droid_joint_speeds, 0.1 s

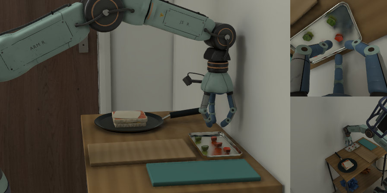R joints -6 46 52 -1 71 -18, 632 68 64, 0 0 -100, 91 42 0, 30, tips 0 -23 147, 20 11 147, -20 11 147. Torso joints 152. Base. Camera 143 -1168 457, 21 95 -24, 98 -22 0

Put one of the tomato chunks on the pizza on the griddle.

[-0.01, 0.12, 0.06, -0.01, -0.18, 0.02, 0.77, 0.000, -0.010, -0.003, 0.022, 0.014, -0.001, -0.015, 0.006, -0.001, 0.000, 0.000, 0.000, 0.00]
